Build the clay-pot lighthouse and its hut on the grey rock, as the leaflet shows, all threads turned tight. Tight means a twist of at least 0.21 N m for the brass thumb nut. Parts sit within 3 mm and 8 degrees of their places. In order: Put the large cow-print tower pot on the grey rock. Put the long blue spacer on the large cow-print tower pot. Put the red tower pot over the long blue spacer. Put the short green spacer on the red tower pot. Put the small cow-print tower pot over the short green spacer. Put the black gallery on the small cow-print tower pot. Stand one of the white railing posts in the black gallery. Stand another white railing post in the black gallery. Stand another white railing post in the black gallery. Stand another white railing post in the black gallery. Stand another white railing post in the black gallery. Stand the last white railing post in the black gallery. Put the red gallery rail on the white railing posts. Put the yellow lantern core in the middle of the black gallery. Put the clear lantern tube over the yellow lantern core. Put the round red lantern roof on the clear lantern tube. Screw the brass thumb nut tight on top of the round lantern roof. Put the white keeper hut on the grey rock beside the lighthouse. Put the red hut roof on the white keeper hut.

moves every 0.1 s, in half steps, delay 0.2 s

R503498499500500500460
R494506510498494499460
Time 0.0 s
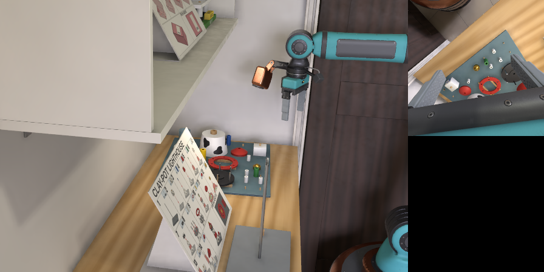C522 R577637639500600500444500417110

R480516525496484495460
R464530544495472490474
R451542559494464487500
R445546565495458485500
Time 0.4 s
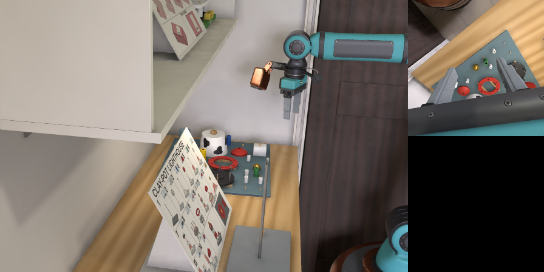C522 R575639641501600499448500415057

R444548567493454484500
R445546565494452483500
R445542565494452483500
R446540563497452482500
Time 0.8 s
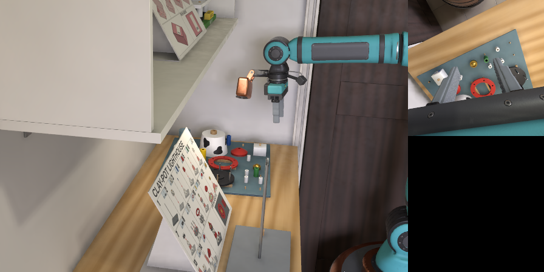C522 R566646651510599497469500405056

R447538561499452483500
R448534560500452481500
R446530559501452482500
R445524560502452480500
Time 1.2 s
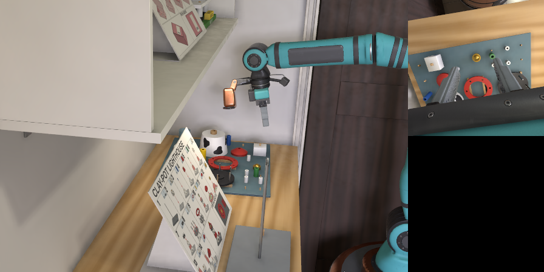C522 R557653661521598499495500400056

R442520561504452481500
R442514561504452481500
R442510561506452483500
R442506561508454484500
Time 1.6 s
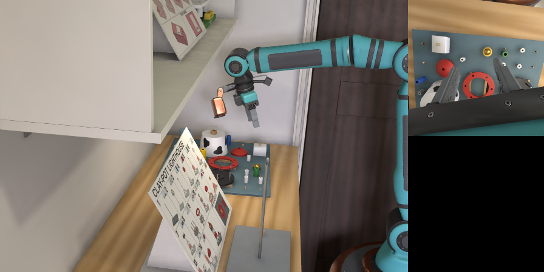C522 R548657671531595507522500402056

R442502561509454485500
R441498563509452485500
R440498564510452483500
R439500566512452484500
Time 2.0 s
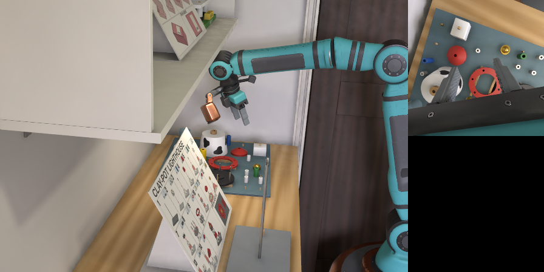C522 R538659680536591519546500411056

R439502566514452485500
R438506568514452488500
R437510570514452488500
R437524570514452488500
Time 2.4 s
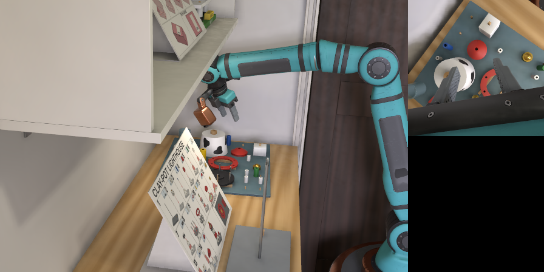C522 R528659691537587534568500427056

R439538566515452490500
R452554553514458492500
R469560535513464494500
R486550520509476496500
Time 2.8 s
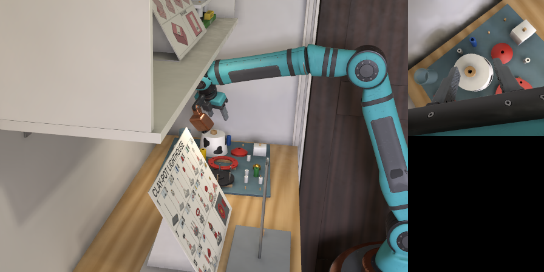C522 R518664702531581550585500447056

R495532509
hold
hold
hold
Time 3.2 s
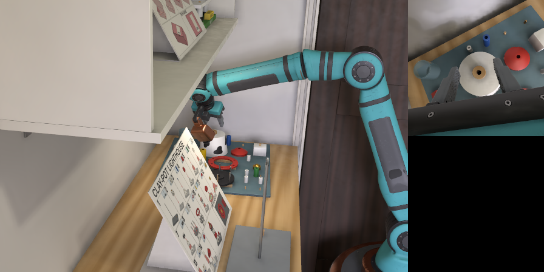C522 R515671705526578557591500459056

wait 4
R504494500
hold
hold
hold
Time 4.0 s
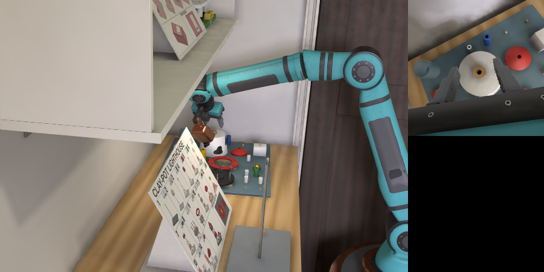C522 R515672705526578557591500459056

R503498502500500500486
R504508500
R504518500
R503528499
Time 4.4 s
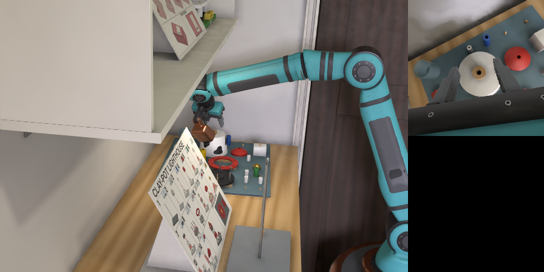C522 R515671705526578557591500459050

R503532499
R503530499
R503522499
R503514499
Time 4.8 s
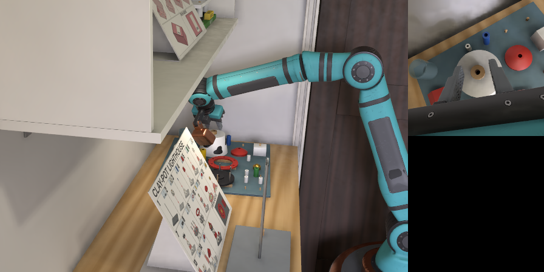C522 R515675705526578557591500459042

hold
hold
hold
R502496501500500500460
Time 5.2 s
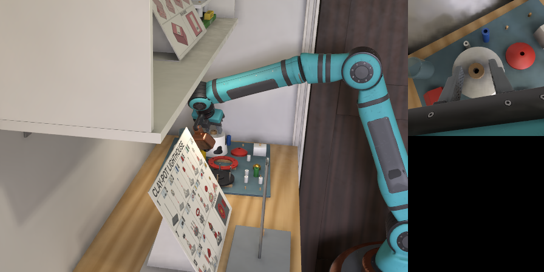C522 R515679705526578557591500459042

R502496501500500500460
R502496501500500500470
hold
R503484499500498500500
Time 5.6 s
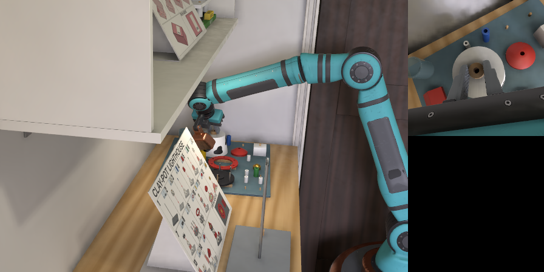C522 R515679705526578557591500459024

R504458498
R506430483499492502500
R511410458499486502500
R516406426502478501500
R519410399502472501500
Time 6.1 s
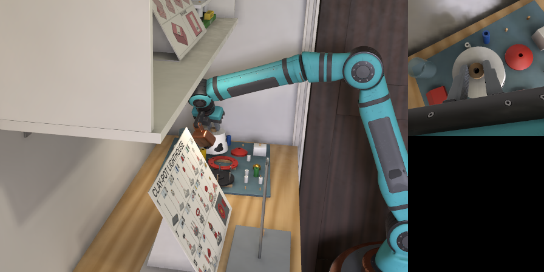C522 R515674704525578558592500460024

R522418382500470500500
R523428372500468500500
R525434368500466500500
R526438367500466500500
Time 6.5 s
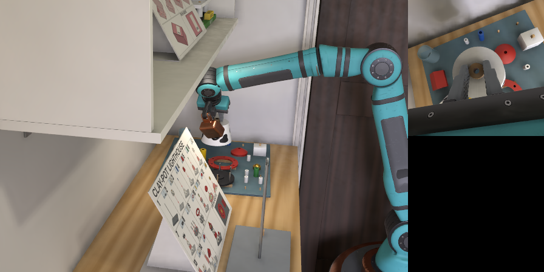C522 R518660691517578561596500473024

R525440366500464500500
R525442366500464500500
R525442366500462500500
R525442366500462500500
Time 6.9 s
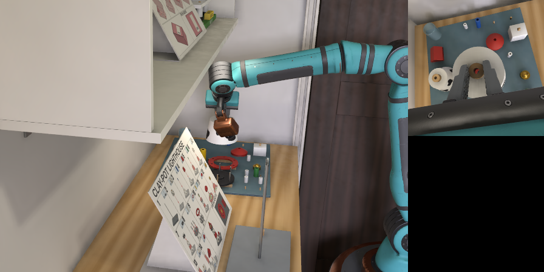C522 R521651669505577563600500492024

R525442366498462499500
R525440366498462499500
R525438366500460500500
R524438367499460502500
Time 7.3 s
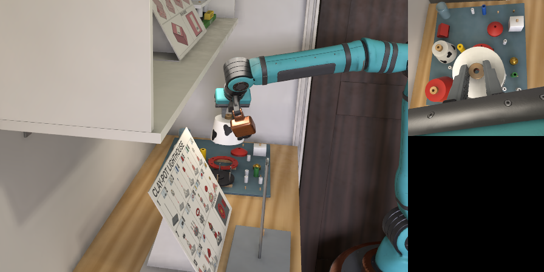C522 R525642648492577563599500513024

R524436367499460502500
R524436367500462500500
R522434366500462500500
R522434366500462500500
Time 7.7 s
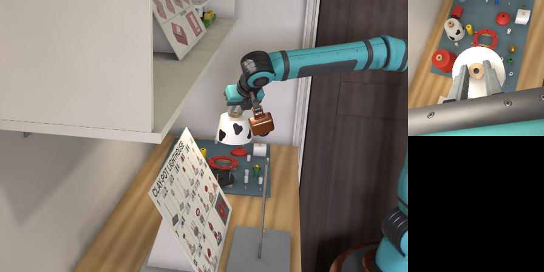C522 R528632626478577559594500534024

R521434368500462500500
R521434368500462500500
R519436367500462500500
R520436365500464500500
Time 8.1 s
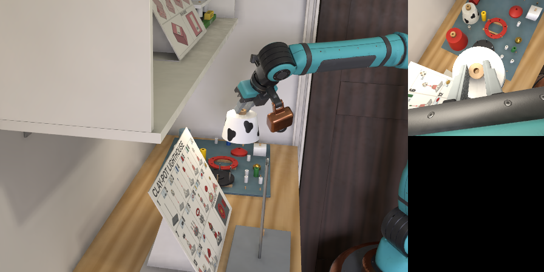C522 R531623605467577554585500553024

R520436365499464502500
R521438363499466502500
R520440362500468500500
R520442362500470500500
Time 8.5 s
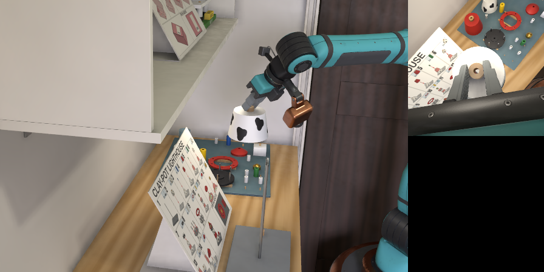C522 R534613584457577546572499569024

R517446359500474500500
R516450356500482500500
R516458353
R514466352
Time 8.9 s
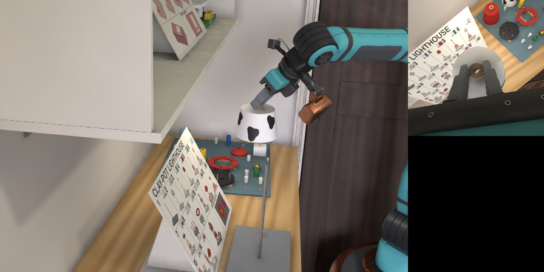C522 R537604562450578538560500580024

R512480356499498502500
R512496367
R509516396
R506538431
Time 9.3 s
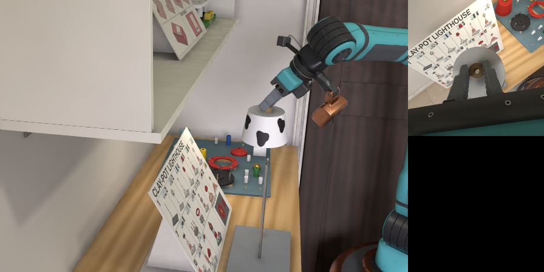C522 R539598539448578536556499583024

R504564465
R504590486
R502598497
R503588499
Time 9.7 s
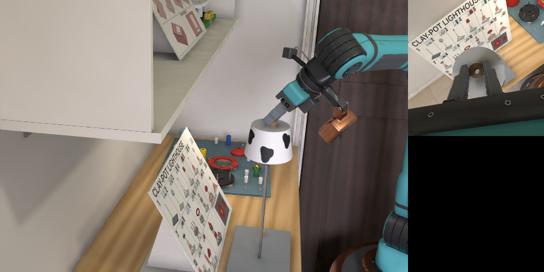C522 R540604525448577536556500583024

R504562500
R504532500
hold
hold
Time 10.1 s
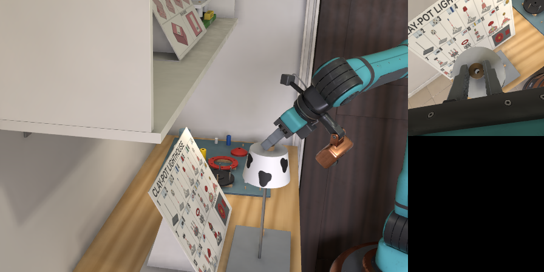C522 R540618525448577536556500583024

hold
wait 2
R502498501
R501500503499500502500
R501504503
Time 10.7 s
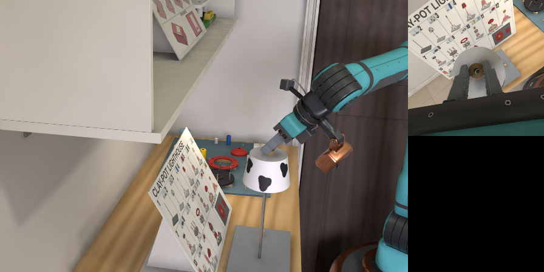C522 R540620525448578535556500583024

R502508501
R503510499
R503510499
R503510499
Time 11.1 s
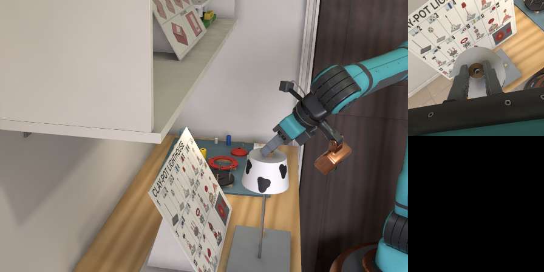C522 R540622525447577535556501583024

R504510500
R504510500
R504510500
R503510502
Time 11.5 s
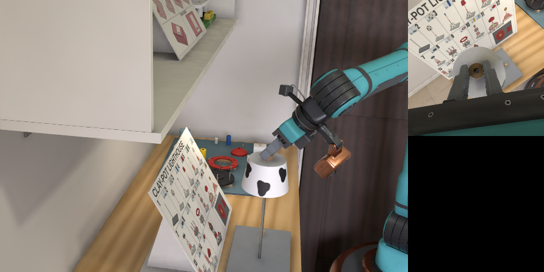C522 R540624525447577535556501583024

R502512501
R502512501
R503508499
R504504500
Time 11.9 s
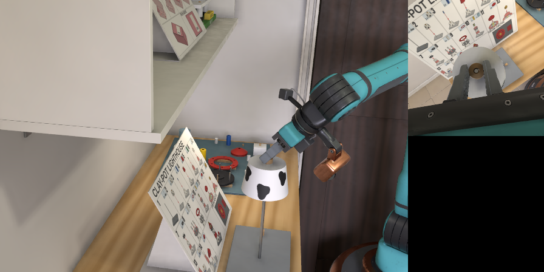C522 R540626525447577535556501583024

hold
hold
hold
R503516499
R503538499
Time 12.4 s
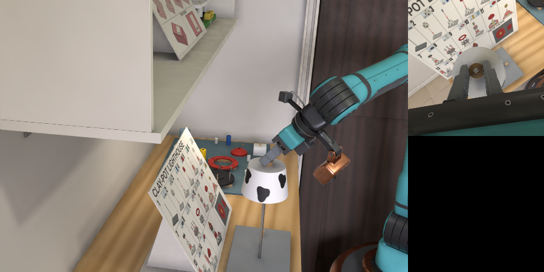C522 R540628525447577535556501583024

R503564499
R503582499
R504600500
R504614500
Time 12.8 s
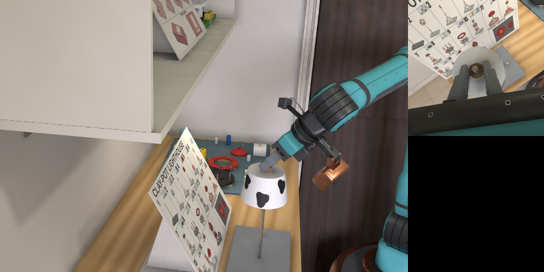C522 R540633525447577535556501583024

R504622500
R504624500
R504616500
R505604499
